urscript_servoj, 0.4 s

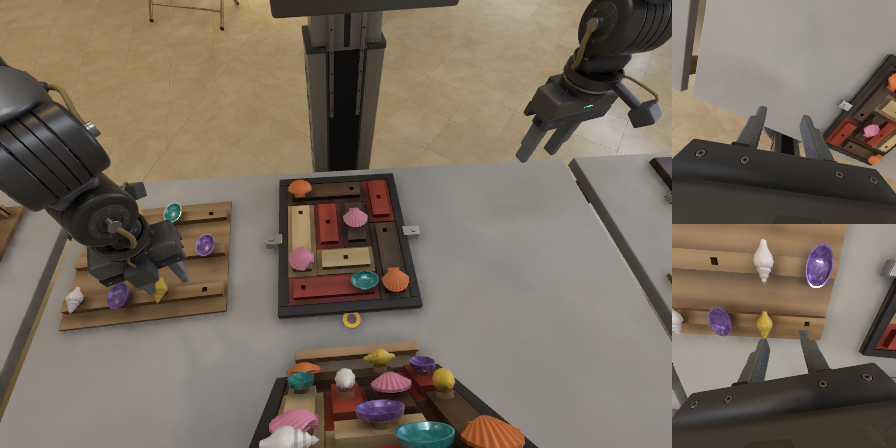R joints 92 48 -117 91 -64 1 -62, 522 -403 868, 0 0 -100, -26 97 0, 43. L joints 107 36 -114 126 -71 3 8, 430 240 980, 0 0 -100, 17 -99 0, 47. Torso joints 771. Camera 790 -165 1393, -54 9 -84, 15 99 1
servoj([1.6092, 0.8360, -2.0400, 1.5929, -1.1251, 0.0145, -1.0783]) # right
rq_move(156) # right
servoj([1.8725, 0.6248, -1.9887, 2.2056, -1.2352, 0.0581, 0.1418]) # left
rq_move(145) # left
set_torso([0.771])

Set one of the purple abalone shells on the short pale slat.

servoj([1.5885, 0.9704, -2.0340, 1.4404, -1.1242, 0.0671, -1.0747]) # right
servoj([1.8721, 0.6263, -1.9891, 2.2044, -1.2350, 0.0581, 0.1390]) # left
